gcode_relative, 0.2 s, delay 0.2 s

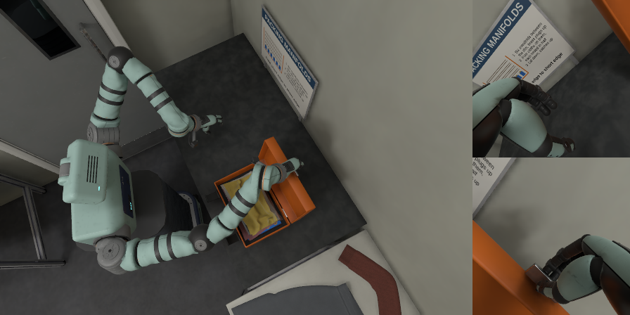R 742 -77 296, 22 6 -97, 94 24 23, 5, tips 13 31 104, 17 49 105, 3 49 105. L 494 191 221, 13 5 -99, -92 -36 -14, 44, tips 12 -11 104, 18 -68 105, 3 -68 105. Base. Camera 542 -350 1319, 1 34 -94, 97 -23 -7

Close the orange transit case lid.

T1 G91 G1 X-12.2 Y-3.7 Z2.4 A0.5 B-3.2 C-0.1 S7.0
T1 M100 (thumb) 0.0 -1.3 -0.5
T2 G91 G1 X0.0 Y0.0 Z0.0 A0.0 B0.0 C0.0 S43.7
